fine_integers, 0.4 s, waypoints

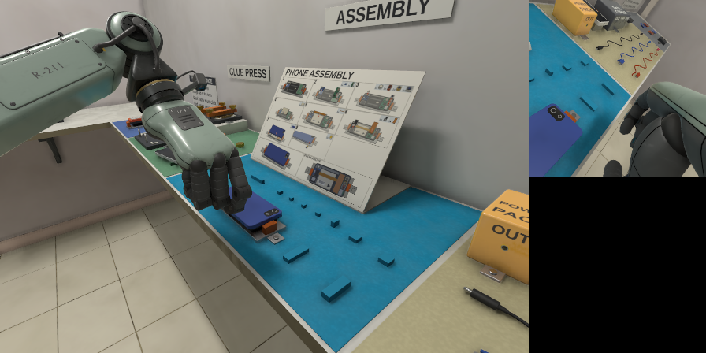R 416 106 83, 0 1 -100, 45 -89 0, 25, tips 22 26 129, 22 88 131, 8 52 89, -13 48 80. Camera 374 -263 301, 29 86 -43, 94 -34 -4
41624,10565,8286,-30515,-7274,-67,2493,2203,2581,12907,2214,8750,13075,813,5219,8932,-1335,4803,7979

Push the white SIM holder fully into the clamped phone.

41132,4602,11399,-30567,-7264,-26,2842,2212,2352,12904,2220,8948,13069,810,5217,8940,-1337,4803,7990
